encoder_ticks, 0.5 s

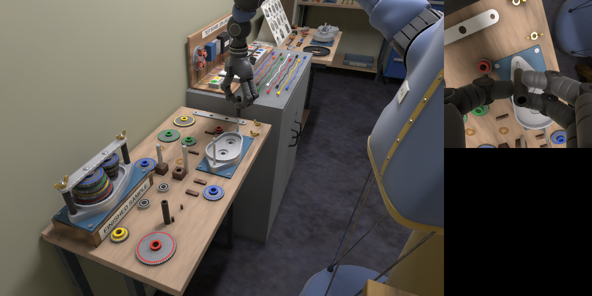R joints 128 46 -126 128 -67 17 24, 596 -250 142, -2 3 -100, -80 59 3, 6, tips 0 -16 158, 15 13 160, -15 13 160. Torso joints 644. Base. Camera 468 725 656, 15 -80 -58, -98 -19 0
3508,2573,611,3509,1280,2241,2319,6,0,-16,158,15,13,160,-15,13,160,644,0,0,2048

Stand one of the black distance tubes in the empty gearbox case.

3434,2576,609,3507,1298,2167,2316,0,0,-14,157,15,12,159,-15,11,159,644,0,0,2048
